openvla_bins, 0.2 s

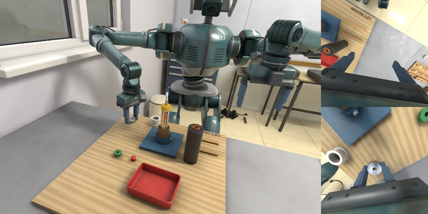R -123 51 758, -7 89 46, -65 31 -69, 38. L 309 -8 563, -7 89 45, 99 10 -5, 110. Base. Camera 456, 7 -89 -45

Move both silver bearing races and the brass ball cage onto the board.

126 144 136 128 128 128 64 128 128 128 128 128 128 255 128 128 128
